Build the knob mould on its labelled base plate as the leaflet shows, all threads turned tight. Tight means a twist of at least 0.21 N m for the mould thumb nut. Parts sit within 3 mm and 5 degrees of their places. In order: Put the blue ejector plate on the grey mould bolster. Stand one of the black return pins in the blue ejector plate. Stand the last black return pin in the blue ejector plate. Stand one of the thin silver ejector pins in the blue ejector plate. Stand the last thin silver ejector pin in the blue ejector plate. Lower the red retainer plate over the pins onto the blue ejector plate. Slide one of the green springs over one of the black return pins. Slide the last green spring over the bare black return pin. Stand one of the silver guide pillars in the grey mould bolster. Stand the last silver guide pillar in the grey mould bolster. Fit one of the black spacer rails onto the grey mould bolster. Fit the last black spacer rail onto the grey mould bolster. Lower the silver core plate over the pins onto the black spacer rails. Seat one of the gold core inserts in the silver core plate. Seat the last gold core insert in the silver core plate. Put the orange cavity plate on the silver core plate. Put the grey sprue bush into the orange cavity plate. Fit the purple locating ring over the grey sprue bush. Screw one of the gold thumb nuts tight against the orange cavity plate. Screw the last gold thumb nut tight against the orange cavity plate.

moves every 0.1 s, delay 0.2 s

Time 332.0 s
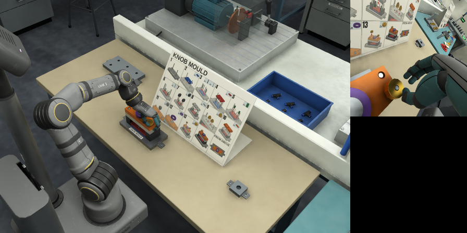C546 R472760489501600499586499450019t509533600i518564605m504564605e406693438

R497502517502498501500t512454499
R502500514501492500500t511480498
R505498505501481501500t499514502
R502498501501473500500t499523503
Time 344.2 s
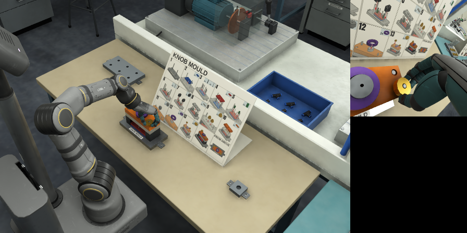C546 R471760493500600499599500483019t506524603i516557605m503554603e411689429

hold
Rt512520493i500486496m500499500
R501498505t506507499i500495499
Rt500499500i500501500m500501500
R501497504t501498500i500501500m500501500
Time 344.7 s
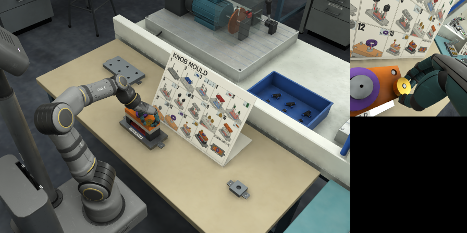C546 R471760493500600500599500483019t506524603i516557605m503554604e411689429

R501497503t502498500i500502500m500502500
R501496502t503499500i500502500m500502500
R501491500t503494500i500506500m500505500
R500484499t506487500i500512500m501513500
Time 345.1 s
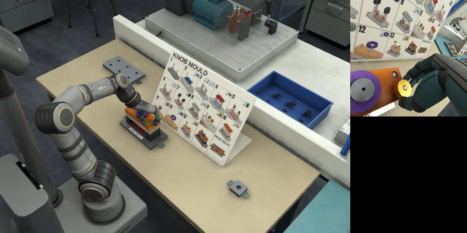C546 R471759494500600500598500483025t505520603i516559605m502557604e411689429

R496474495t506482500i501516500m501518500
R491466489t505486501
R485456483t502493501i501506500m500508500e487503474
R482450479t501498501m500502501e490503469
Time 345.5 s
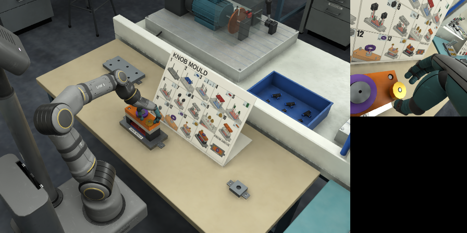C546 R470753493500600500598500482052t511507604i517572605m503571605e408689425

R483454479e494502471
R486465481e494503479
R492480488
R497491495
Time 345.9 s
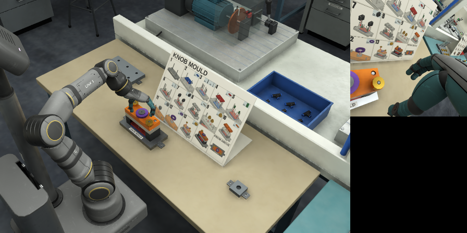C546 R464738487500600501599500483061t512503605i517576605m503576605e406690417

hold
R501500500499500500500
hold
R501500500
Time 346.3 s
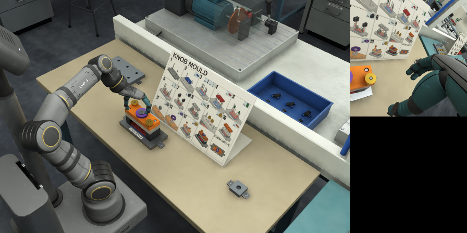C546 R462733484500600500598500483060t512503605i517576605m503575606e404690414

hold
hold
hold
hold
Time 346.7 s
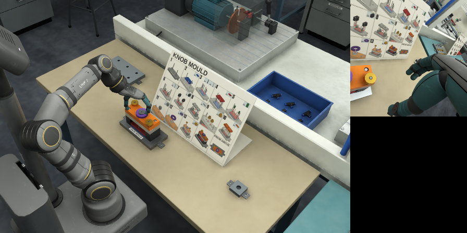C546 R462733484500600500598500483060t512503605i517576605m503575606e404690414

hold
hold
hold
hold
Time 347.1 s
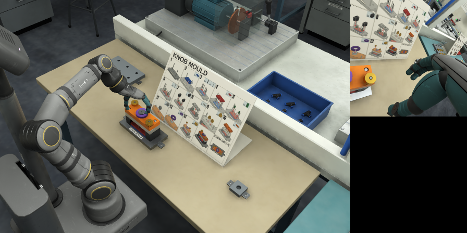C546 R462733484500600500598500483060t512503605i517576605m503575606e404690414

done
